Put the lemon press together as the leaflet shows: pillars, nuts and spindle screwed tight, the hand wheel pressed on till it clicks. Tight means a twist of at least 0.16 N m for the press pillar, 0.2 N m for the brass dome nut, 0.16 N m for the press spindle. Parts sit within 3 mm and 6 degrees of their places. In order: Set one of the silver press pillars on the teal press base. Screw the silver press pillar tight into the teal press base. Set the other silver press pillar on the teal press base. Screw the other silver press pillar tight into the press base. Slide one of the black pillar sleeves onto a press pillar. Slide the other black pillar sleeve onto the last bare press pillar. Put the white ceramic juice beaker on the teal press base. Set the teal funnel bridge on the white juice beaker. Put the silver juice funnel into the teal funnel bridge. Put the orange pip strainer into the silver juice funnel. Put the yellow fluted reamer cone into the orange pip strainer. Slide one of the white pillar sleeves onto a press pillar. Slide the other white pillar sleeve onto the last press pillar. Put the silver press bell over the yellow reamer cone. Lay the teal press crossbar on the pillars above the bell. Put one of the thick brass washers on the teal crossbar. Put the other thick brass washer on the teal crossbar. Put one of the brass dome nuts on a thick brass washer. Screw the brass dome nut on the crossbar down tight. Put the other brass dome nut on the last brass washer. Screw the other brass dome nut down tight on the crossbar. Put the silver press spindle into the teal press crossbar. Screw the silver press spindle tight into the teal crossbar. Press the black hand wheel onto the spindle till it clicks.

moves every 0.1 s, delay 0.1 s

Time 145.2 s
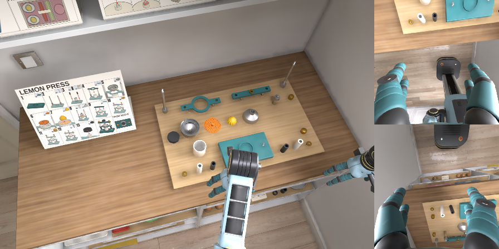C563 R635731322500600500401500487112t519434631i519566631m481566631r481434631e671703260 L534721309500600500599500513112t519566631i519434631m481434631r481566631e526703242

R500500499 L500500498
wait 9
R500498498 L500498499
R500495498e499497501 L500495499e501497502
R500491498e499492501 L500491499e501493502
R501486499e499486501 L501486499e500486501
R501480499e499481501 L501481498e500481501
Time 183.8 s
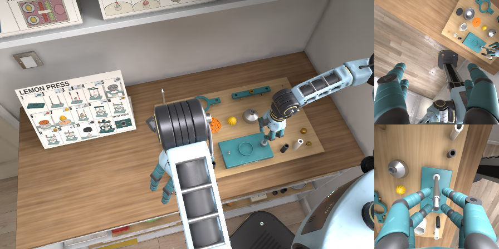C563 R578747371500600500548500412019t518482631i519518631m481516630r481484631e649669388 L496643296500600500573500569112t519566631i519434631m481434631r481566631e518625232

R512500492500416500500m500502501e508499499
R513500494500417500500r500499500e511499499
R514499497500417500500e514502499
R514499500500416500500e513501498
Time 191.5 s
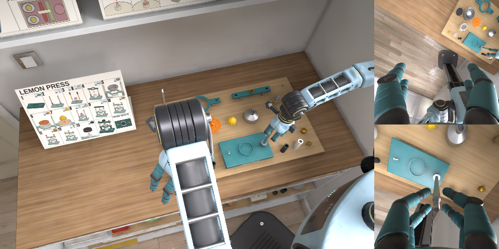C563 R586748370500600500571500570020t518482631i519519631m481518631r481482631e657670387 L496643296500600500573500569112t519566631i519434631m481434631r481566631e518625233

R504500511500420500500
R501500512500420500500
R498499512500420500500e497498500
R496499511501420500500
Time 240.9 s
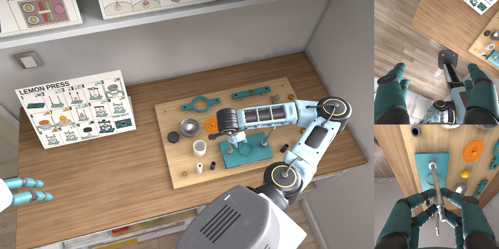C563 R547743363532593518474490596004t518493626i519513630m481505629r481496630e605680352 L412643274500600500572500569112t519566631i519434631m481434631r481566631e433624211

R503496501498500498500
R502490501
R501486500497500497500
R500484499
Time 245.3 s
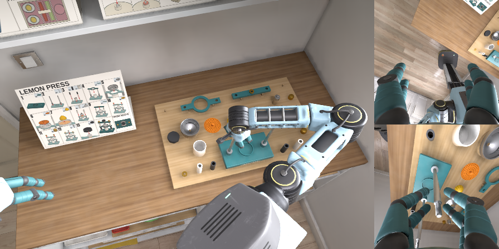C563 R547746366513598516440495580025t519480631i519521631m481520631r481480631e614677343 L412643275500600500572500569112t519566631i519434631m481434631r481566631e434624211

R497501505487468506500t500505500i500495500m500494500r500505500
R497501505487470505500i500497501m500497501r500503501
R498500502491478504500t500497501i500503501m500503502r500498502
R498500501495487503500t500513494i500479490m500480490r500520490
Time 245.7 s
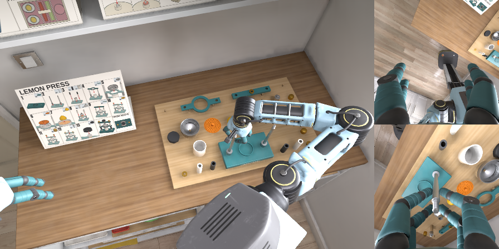C563 R546747367503600505417500556011t519485631i519513630m481511630r481488630e616676341 L412643275500600500572500569112t519566631i519434631m481434631r481566631e434624211

R499500500498494501500t500526485i500463474m500463474r500537474
Rt500531480i500458465m500459465r500540465
Rt500529482i500460467m500464469r500536469
Rt500528483i500461468m500465470r500535470
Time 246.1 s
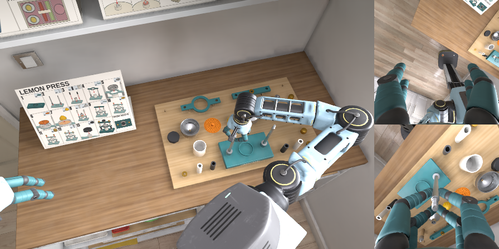C563 R546747368500600500411500546005t519488629i519509629m481504628r481495628e615676341 L412643275500600500572500569112t519566631i519434631m481434631r481566631e434624211

R501498498500504500500t500527484i500462469m500466471r500534471
R504499496500525500500t500522488i500467477m500471478r500529479e503504497
R506499493500549500500t500517492i500474484m500478486r500522486
R508499490500569500500t500512496i500482491m500486492r500515492
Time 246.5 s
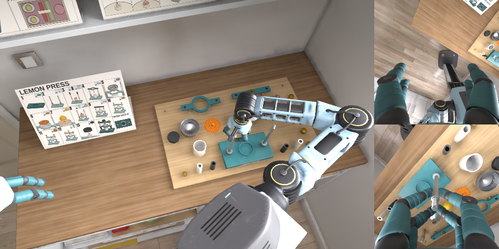C563 R546747368500600500414500551004t519488629i519509629m481504628r481495628e616676341 L412643275500600500572500569112t519566631i519434631m481434631r481566631e434624211

R507499487500579500500t500513495i500480490m500484491r500516491
R504499485500583500500t500516493i500476487m500480488r500520488
R501499485501584500500t500519491i500473483m500477485r500523485e505500494
R498500485501584501500t500520489i500470480m500474482r500526482e503502495
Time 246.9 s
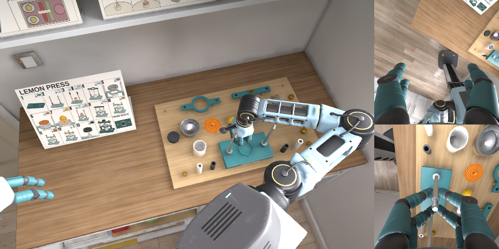C563 R548747365500600500473500596006t518488630i519510630m481505628r481494628e618676338 L412643275500600500572500569112t519566631i519434631m481434631r481566631e434624211

R495500486501584501500t500522489i500468478m500472480r500528481e500503499
R493500487500584501500t501523487i500466475m500470477r500530478e498504502
R490499489500584501500t501522488i500466476m500471478
R488499492500585501500m500471479r500529479
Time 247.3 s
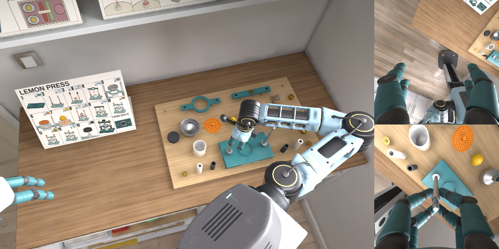C563 R548747361500600500558500581005t518488629i519510630m481504628r481495628e618676337 L412643275500600500572500569112t519566631i519434631m481434631r481566631e434624212

R486499495500585501500m500472479
R485499498500585501500t500521489i500467477r500528480
R486499501500584500500
R486499504500584500500
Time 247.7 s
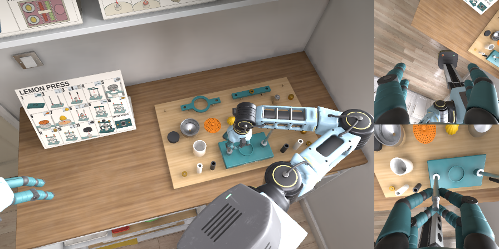C563 R544747359500600500600500505005t518488629i519510630m481504628r481495628e617677339 L412643275500600500572500569112t519566631i519434631m481434631r481566631e434624211

R488500507501584500500
R490499510501585501500e491505512
R492499512501585501500m500473480e493504510
R495499513501584501500e494504508
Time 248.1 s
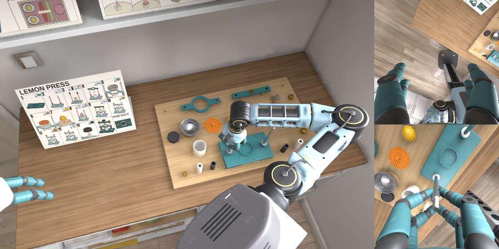C563 R540747360500600500566500425005t518488629i519510630m481504628r481495628e613678343 L412643275500600500572500569112t519566631i519434631m481434631r481566631e434624211

R499499514501584501500e496502506
R502500514501584500500t501520489i499467477r500527481e498501504
R505499514501585500500e500500501
R508499512501585500500e502500499
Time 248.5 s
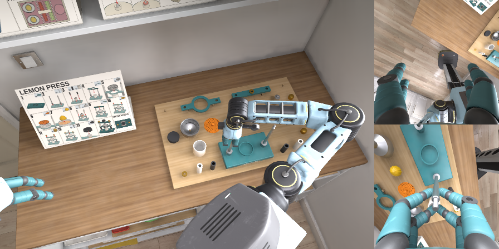C563 R539747364500600501483501401005t518488629i519510630m481504628r481495628e612678345 L412643275500600500572500569112t519566631i519434631m481434631r481566631e434624211

R511499510501585500500e504500496
R513499507500584501500e506500494
R514499505500580501500t500516492i499474484m500478486r500522486e507500492
R511499502500559500500t500506498i500490496m500492496r500508496
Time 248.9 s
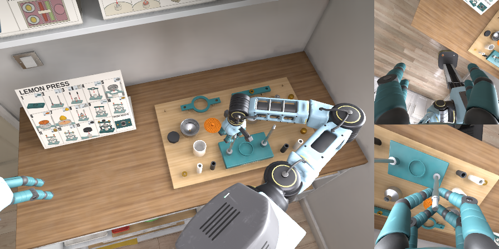C563 R541747367500600501412501452005t519488629i519509630m481504628r481495628e613678344 L412643275500600500572500569112t519566631i519434631m481434631r481566631e434624211

R507499500500530500500t500499500i500501500m500501500r500499500
R500500499500489500500t500497500i500503500m500503500r500497500
R494500498500455500500t500496500i500503500m500503500r500497500
R490500496500433499500
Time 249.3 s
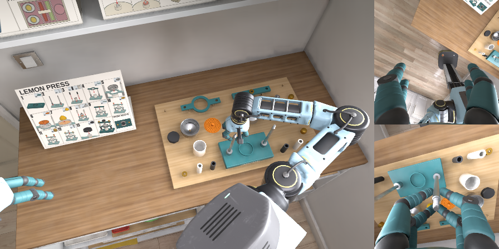C563 R544747368500600500400500495010t519487629i519513630m481507629r481492629e614678342 L412643275500600500572500569112t519566631i519434631m481434631r481566631e434624211

R489500493500422499500t500501500i500500499
R490499490500418500500t500501500m500501500r500499500
R492499488500416500500
R495499486500416500500
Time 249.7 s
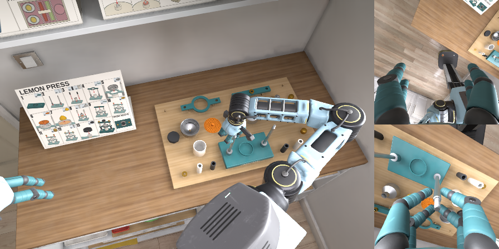C563 R540747367501600500431501428013t519485629i519515630m481509629r481491628e612678345 L412643275500600500572500569112t519566631i519434631m481434631r481566631e434624211

R498499485500416500500e501502500
R501500486500416500500e503501498
R503500486500416500500i500501500m500503500r500497500e505501495
R506500487500416500500t500498501i500503501m500506501r500494501e506499493
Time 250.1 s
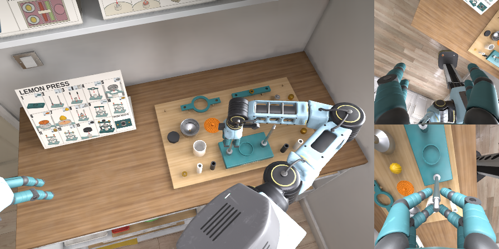C563 R539747363500600501513501401012t519485629i519514629m481509629r481490628e612678345 L412643275500600500572500569112t519566631i519434631m481434631r481566631e434625212

R509499489500415500500e508499490
R511499491500416500500t500497501i500503501m500506502r500495502e509498488
R513499493500415500500r500496502e508499488
R513499496500416500500m500504501
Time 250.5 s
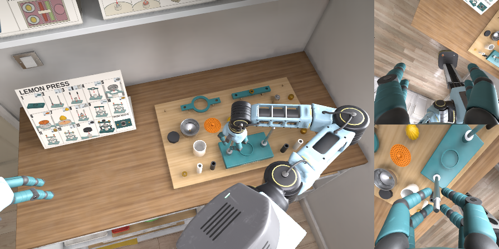C563 R541747360500600500585500448017t519483630i519517630m481514630r481485629e615678342 L412643275500600500572500569112t519566631i519434631m481434631r481566631e434625211

R514500499500416500500r500498501
R513500502500416499500
R512500505500416499500
R511499507500415499500e503498495
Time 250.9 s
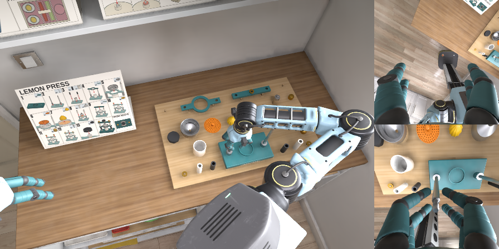C563 R545747359500600500594500534019t519482631i519518631m481518631r481482631e618677338 L412643275500600500572500569112t519566631i519434631m481434631r481566631e434624211

R509499509500415500500e503500495
R506499511500416500500t500499500
R503499512500416500500
R500499512500416500500
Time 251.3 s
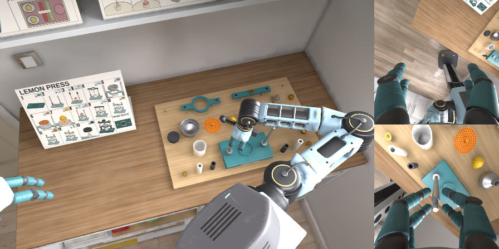C563 R548747362500600500532500595019t519482631i519518631m481518631r481482631e619676336 L412643275500600500572500569112t519566631i519434631m481434631r481566631e434624211

R497500512500416499500t500504500i500496500m500496500r500505500
R494500511500416499500e494503511
R493500509500420500500r500505500e492503511
R494499505500440500500t500504501i500496501m500496501r500504500e495504508
